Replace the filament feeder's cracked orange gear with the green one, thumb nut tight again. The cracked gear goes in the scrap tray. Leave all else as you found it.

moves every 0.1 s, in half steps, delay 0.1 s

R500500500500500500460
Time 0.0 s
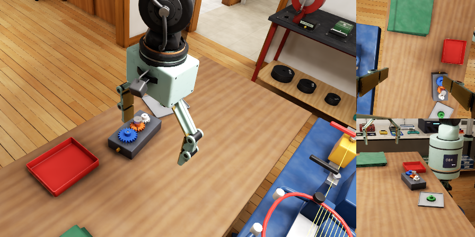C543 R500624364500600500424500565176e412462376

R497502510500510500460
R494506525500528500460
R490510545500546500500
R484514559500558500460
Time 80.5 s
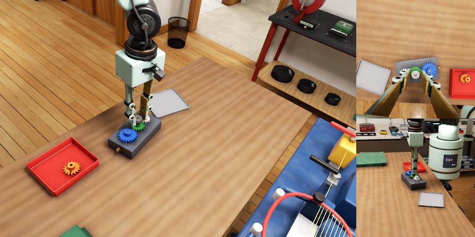C543 R487656419500600500428500431038e425472407

R500500500500438500500
R500500500500468500500
hold
hold
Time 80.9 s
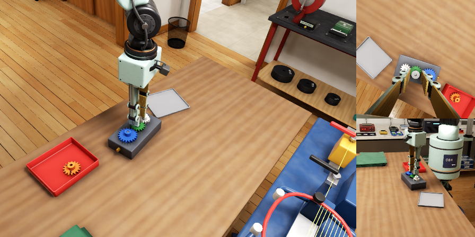C543 R487656419500600500465500406038e425472407

R500500500500502500462
hold
hold
hold
hold
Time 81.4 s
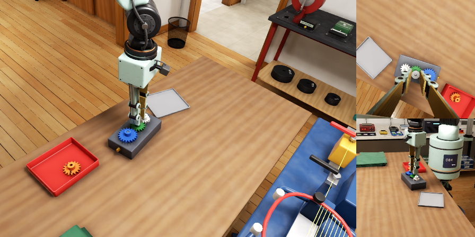C543 R487656419500600500464500407027e425472407

hold
R500500500500518500500
R500500500500552500500
R500500500500574500500
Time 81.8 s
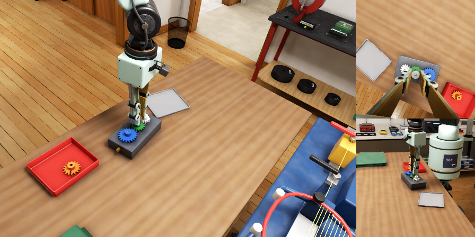C543 R487656419500600500459500409027e425472407

R500500500500580500500
R500500500500582500500
R500500500500582500500
R500500500500582500500
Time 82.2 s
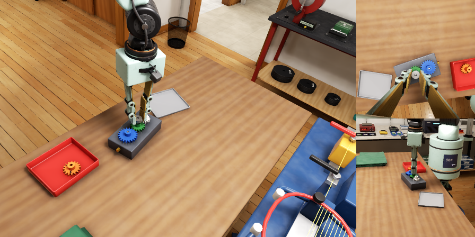C543 R487656419500600500412500453027e425472407

R500500500500582500500
R500500500500582500500
R500500500500582500500
R500500500500582500500
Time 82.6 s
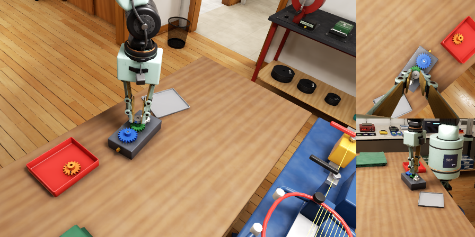C543 R487656419500600500401500512027e425472407

R500500500500582500500
R500500500500582500500
R500500500500582500500
R500500500500580500500
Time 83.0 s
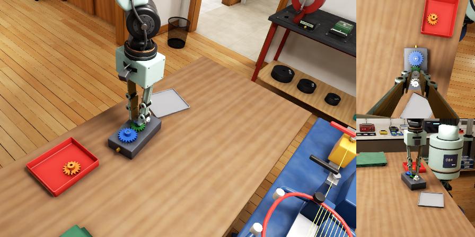C543 R487656419500600500426500568027e425472407

R500500500500580500500
R500500500500582500500
R500500500500582500500
R500500500500582500500
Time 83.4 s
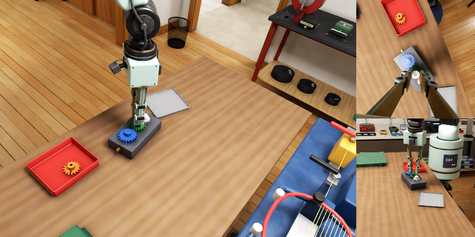C543 R487656419500600500479500598027e425472407

R500500500500582500500
R500500500500582500500
R500500500500582500500
R500500500500582500500
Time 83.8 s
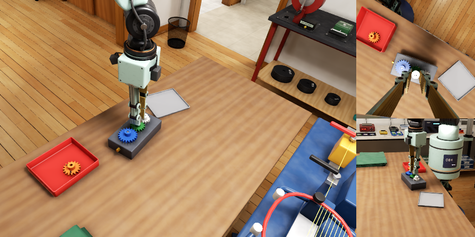C543 R487656419500600500539500592027e425472407

R500500500500580500500
R500500500500580500500
R500500500500582500500
R500500500500582500500
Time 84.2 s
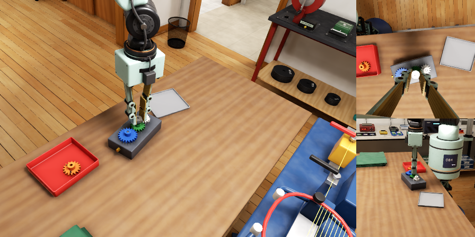C543 R487657419500600500585500553027e425472407

R500500500500582500500
R500500500500582500500
R500500500500582500500
R500500500502582500500
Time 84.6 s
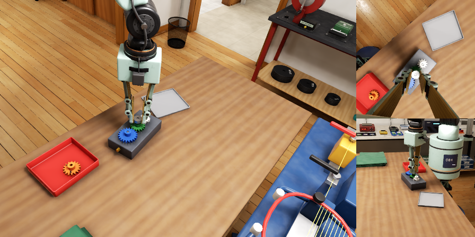C543 R487657419500600500600500494027e425472407

R500500500500582500500
R500500500500582500500
R500500500500582500500
R500500500502580500500
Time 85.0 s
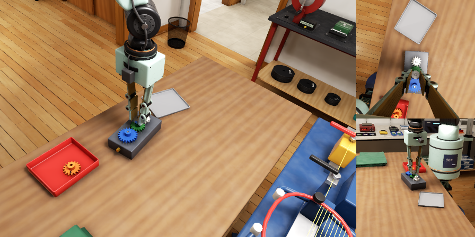C543 R487657419500600500578500437027e425472407

R500500500500578500500
R500500500500554500500
R500500500500522500500
hold
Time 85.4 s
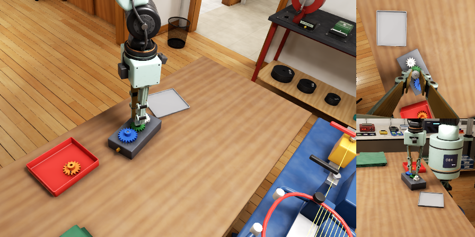C543 R487657419500600500541500409027e425472407

R500500500500500500500
R500500500500500500511
R500500500500500500500
hold
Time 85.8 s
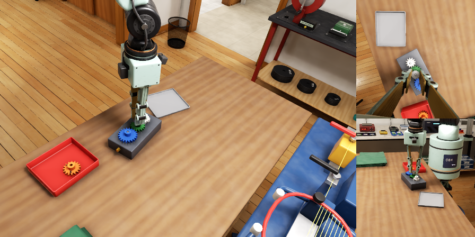C543 R487657419500600500540500409028e425472407

hold
R500500500500498500500
R500500500500472500500
R500500500500440500500
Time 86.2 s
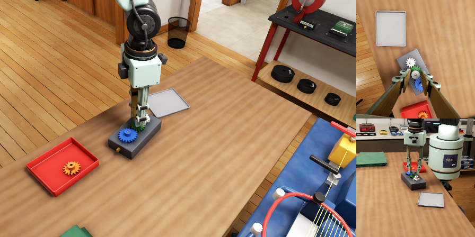C543 R487657418500600500543500410038e425472407

R500500500500422500500
R500500500500418500500
R500500500500418500500
R500500500500418500500
